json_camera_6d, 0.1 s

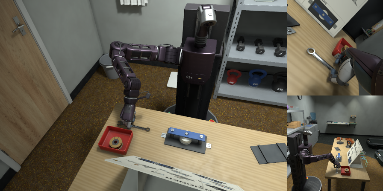R -57 143 927, 7 70 71, -31 69 -65, 10, tips 15 24 90, 15 55 92, 5 36 62, -8 34 55, -18 33 50. Base. Camera 771, -8 -70 -71
{"arm": {"position": [-0.057, 0.143, 0.927], "rotation": [0.946, 0.177, -0.270, -0.315, 0.691, -0.650], "gripper": 0.010, "thumb": [0.015, 0.024, 0.090], "index": [0.015, 0.055, 0.092], "middle": [0.005, 0.036, 0.062], "ring": [-0.008, 0.034, 0.055], "little": [-0.018, 0.033, 0.050]}, "base": [0.000, 0.000, 0.000]}

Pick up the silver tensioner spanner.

{"arm": {"position": [-0.056, 0.147, 0.931], "rotation": [0.946, 0.177, -0.271, -0.315, 0.692, -0.650], "gripper": 0.010, "thumb": [0.014, 0.024, 0.090], "index": [0.015, 0.055, 0.092], "middle": [0.005, 0.036, 0.062], "ring": [-0.008, 0.034, 0.055], "little": [-0.018, 0.033, 0.050]}, "base": [0.000, 0.000, 0.000]}
